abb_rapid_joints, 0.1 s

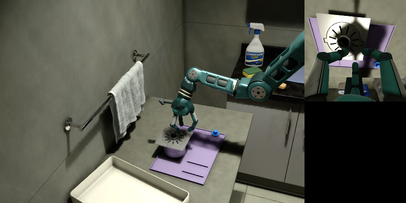R joints -5 26 71 37 -80 114, 549 110 120, 0 0 -100, -32 -95 0, 40, tips 0 -28 152, 25 14 153, -25 14 153. Torso joints 813. Camera -1 1139 1051, 47 -69 -56, -85 -52 -7
MoveAbsJ [-5.4,26.5,70.9,36.5,-80.5,113.6], vmax, fine, tool0;
g_MoveTo 40.4;
Set_thumb [0.0,-28.4,152.2];
Set_index [24.8,14.3,152.6];
Set_middle [-24.6,14.2,152.7];
Set_torso [812.6];

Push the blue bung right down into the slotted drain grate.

MoveAbsJ [0.1,21.0,79.6,37.6,-86.6,111.5], vmax, fine, tool0;
g_MoveTo 31.1;
Set_thumb [0.0,-24.6,152.2];
Set_index [20.2,11.5,152.6];
Set_middle [-20.0,11.4,152.7];
